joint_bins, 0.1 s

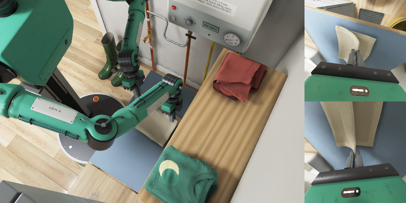R joints 74 -1 -105 65 65 -88 83, 625 24 988, 16 -37 -92, 19 92 -34, 6. L joints 35 42 -74 124 32 -67 69, 428 74 991, 30 -37 -88, 20 93 -32, 5. Torso joints 865. Base. Camera 761 -375 2142, -20 35 -91, 92 38 -6

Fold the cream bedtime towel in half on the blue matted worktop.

125 123 127 119 127 128 124 16 125 131 128 125 129 136 125 16 128 128 128 128
